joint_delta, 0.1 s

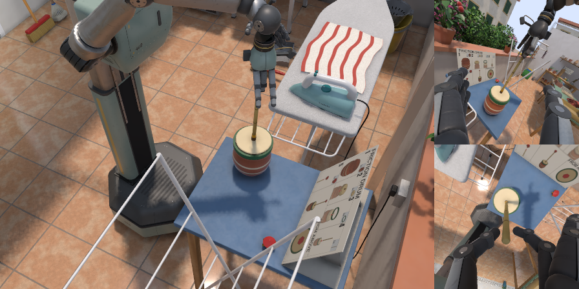R joints 143 -9 -144 72 -43 68 -137, 588 0 453, -1 -1 -100, 66 -76 0, 22, tips 0 -21 145, 23 100 131, 0 19 146, -23 102 129. L joints 10 116 -49 135 38 22 -165, 467 259 413, 63 -77 -7, -70 -60 39, 126, tips 0 76 145, 23 -74 147, 0 -74 147, -23 -74 147. Torso joints 794. Base. Camera 1017 -853 1364, -35 50 -79, 83 56 -1

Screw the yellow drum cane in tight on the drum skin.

R501501501502499499502497t500504500i500502498m500498501r500500501 B500500500
